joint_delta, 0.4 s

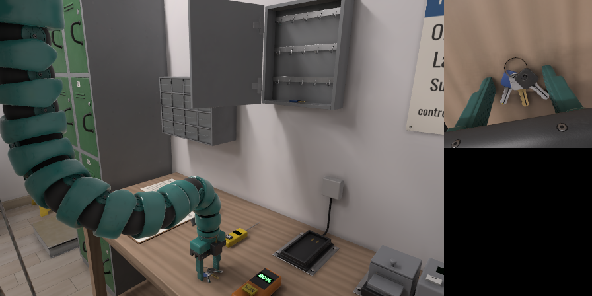R joints 30 0 28 23 56 -30 -75, 316 -509 12, 0 0 -100, 73 -69 0, 59. Torso joints 834. Camera -449 -550 616, 97 0 -26, 0 -100 0

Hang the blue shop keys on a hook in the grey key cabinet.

R499500499500499500500494
